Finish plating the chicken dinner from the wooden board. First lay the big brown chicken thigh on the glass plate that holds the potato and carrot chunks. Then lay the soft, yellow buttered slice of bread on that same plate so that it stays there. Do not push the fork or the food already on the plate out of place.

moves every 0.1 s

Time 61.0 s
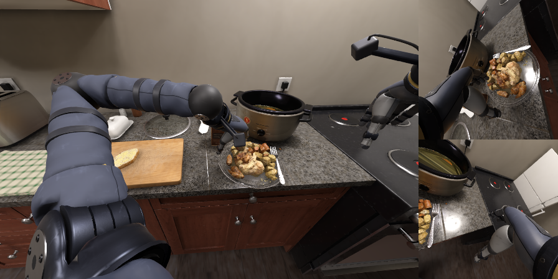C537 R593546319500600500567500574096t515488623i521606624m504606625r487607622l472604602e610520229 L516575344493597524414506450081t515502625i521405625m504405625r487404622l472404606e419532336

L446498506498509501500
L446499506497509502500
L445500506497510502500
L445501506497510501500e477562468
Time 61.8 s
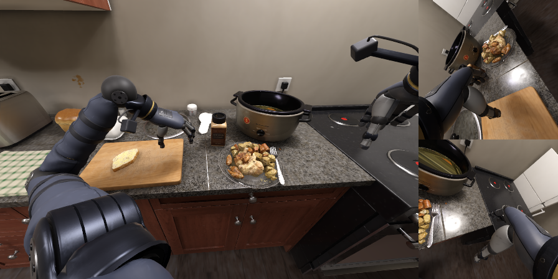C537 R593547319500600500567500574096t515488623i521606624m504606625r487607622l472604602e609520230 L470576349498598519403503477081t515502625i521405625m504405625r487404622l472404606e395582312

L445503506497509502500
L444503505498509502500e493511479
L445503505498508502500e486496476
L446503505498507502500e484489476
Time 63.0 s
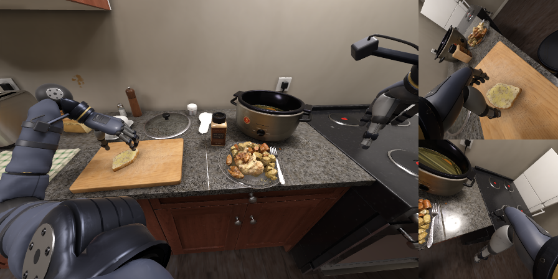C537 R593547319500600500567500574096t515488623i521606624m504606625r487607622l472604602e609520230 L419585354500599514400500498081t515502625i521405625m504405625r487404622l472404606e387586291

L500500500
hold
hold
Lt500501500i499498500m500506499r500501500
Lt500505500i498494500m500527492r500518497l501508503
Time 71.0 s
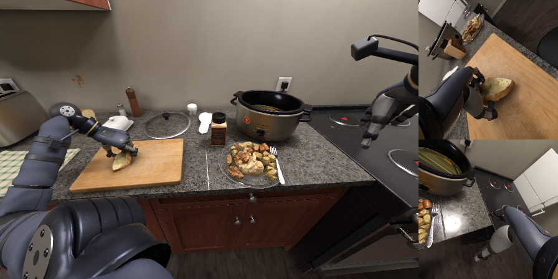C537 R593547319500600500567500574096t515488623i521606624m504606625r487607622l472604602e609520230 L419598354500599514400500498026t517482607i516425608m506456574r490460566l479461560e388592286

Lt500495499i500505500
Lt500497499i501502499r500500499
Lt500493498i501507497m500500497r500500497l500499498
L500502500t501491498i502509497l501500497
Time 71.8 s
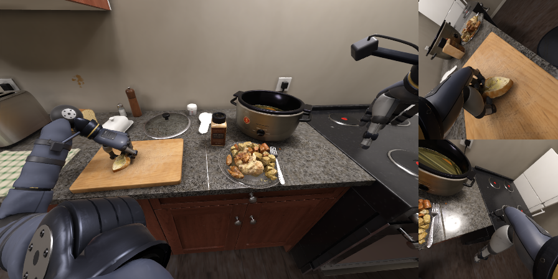C537 R593547319500600500567500574096t515488623i521606624m504606625r487607622l472604602e609520230 L419600354500599514400500498013t517473605i517433606m506456569r490460561l479461555e388593285

L500505500i500500501m500500497r500500497l500499498
L500505500r500499499l500499499
Lm501500500l500499501
Lm500500502r499499502l500500502
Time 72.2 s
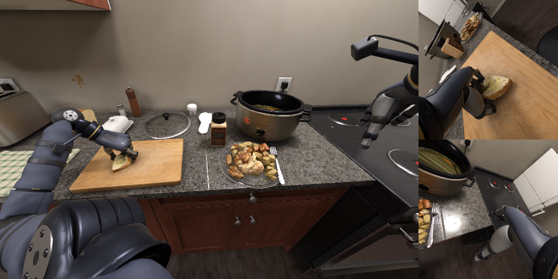C537 R593547319500600500567500574096t515488623i521606624m504606625r487607622l472604602e609520230 L419602354500599514400500498014t517473605i517432607m507456567r491459560l479460554e389593285

Lt500500501m500500503r499500502l500500502
Li500500501m500500503r500500503l500501502
Lm500500503l500501502
Lr500500502
Ll500500502
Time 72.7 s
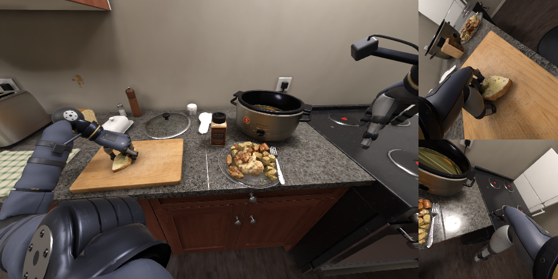C537 R593547319500600500567500574096t515488623i521606624m504606625r487607622l472604602e609520230 L419602354500599514400500498015t517474607i517431608m506456572r490459564l478461557e389593284

Lm500500501r500500501
L500493500r500500501e498495501
L500482500m500500501e497491505
L504470500e497488511
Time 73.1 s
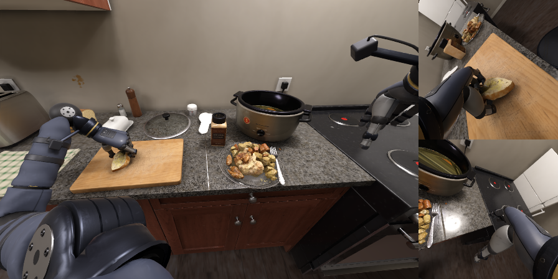C537 R593547319500600500567500574096t515488623i521606624m504606625r487607622l472604602e610520230 L419597354500599514400500498015t517474607i517431608m506456572r490459565l478461558e388592285

L512462500500500499500e498487517
L527468500500499498500e499490516
L543482500500499497500e501495513
L553493500500499496500e502498511
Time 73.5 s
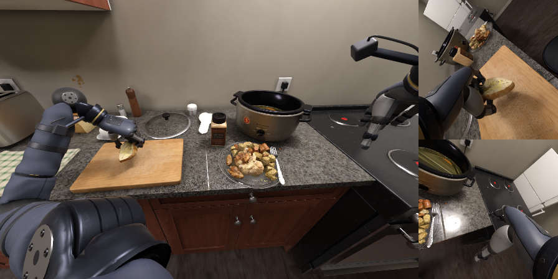C537 R593547319500600500567500574096t515488623i521606624m504606625r487607622l472604602e609520230 L432586354503599514400503497015t517474607i517431608m506456573r490459565l478461558e388587292

L556497500500498496500e503497512
L557498499500498495500m500500501e503496513
L557498499500498495500e503493515
L556499500500498495500e503491517
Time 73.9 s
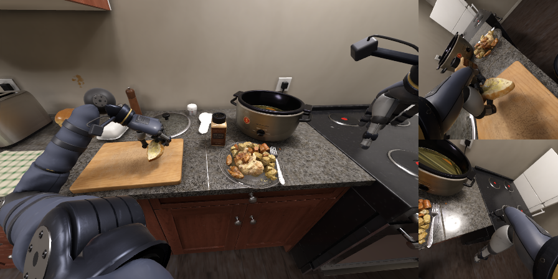C537 R593547319500600500567500574096t515488623i521606624m504606625r487607622l472604602e609520230 L457585353508599514401509494015t517474607i517431608m506456573r490459565l478461558e389585298

L556499501500498494500e503487519
L556499501500498494500
L557499502500498494500
L557499504500498495500
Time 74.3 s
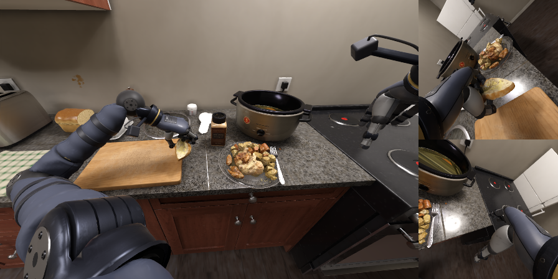C537 R593547319500600500567500574096t515488623i521606624m504606625r487607622l472604602e609520230 L481584354515598513402516491015t517474607i517431608m506456573r490459565l478461558e391578308

L556500505500499495500
L555501508501499495500
L555502510501498495500
L552502512500498496500
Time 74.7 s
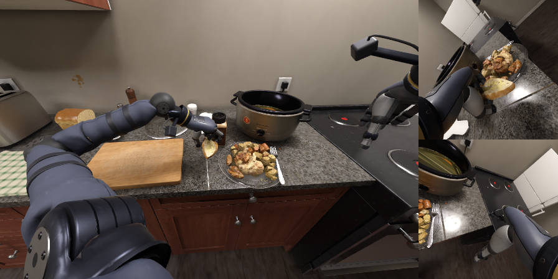C537 R593547319500600500567500574096t515488623i521606624m504606625r487607622l472604602e609520230 L505585357520597513403521489015t517474607i517431608m506456573r490459565l478461558e398563322

L547502513500499496500
L541505513501499497500
L536509511
L527514508
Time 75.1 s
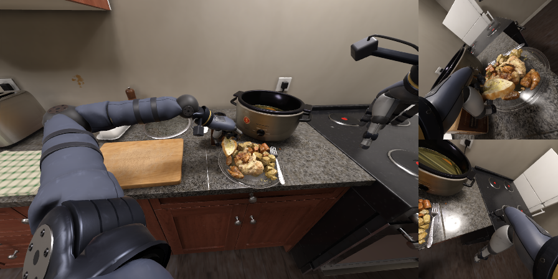C537 R593547319500600500567500574096t515488623i521606624m504606625r487607622l472604602e609520230 L522588361522597513403523488015t517474607i517431608m506456573r490459565l478461558e409547333

L516519506
L508520504
L503517502
L500511501
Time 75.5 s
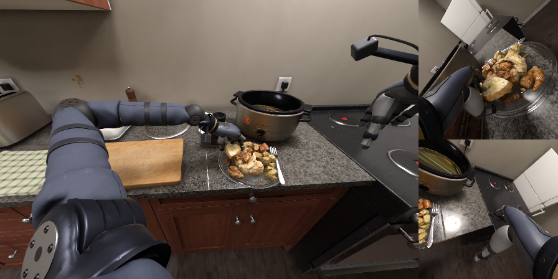C537 R593547319500600500567500574096t515488623i521606624m504606625r487607622l472604602e609520229 L525595362522597513404524488015t517474607i517431608m506456573r490459565l478461558e414544336

L499505500
hold
hold
L500499500
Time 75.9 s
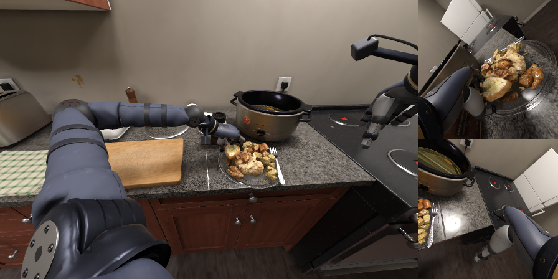C537 R593547319500600500567500574096t515488623i521606624m504606625r487607622l472604602e609520230 L525596362522597514404524488015t517474607i517431608m506456573r490459565l478461558e414545336

L499496499t500502503i499499503r500500501
L497492498t501511513i498489513l501500501
L496489498t501522517i498481516m500500501
L496488498t499524513i499477512r500500501
